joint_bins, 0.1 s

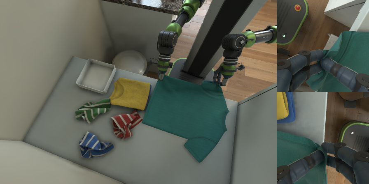R joints 6 -19 116 17 -56 154, 415 -226 54, 5 1 -100, -96 -26 -5, 0, tips 0 -5 141, 12 6 144, -12 7 143. L joints -51 -22 117 -47 -84 -102, 323 80 59, 13 6 -99, 88 45 14, 0, tips 0 6 141, 12 -7 144, -12 -7 144. Torso joints 718. Base. Camera 829 -139 831, -32 -20 -93, -43 90 -5

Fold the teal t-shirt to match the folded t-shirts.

128 128 128 128 128 128 1 128 128 128 128 128 128 128 128 128 129 128 129 130 127 126 0 128 128 128 128 128 128 128 128 128 128 128 128 128
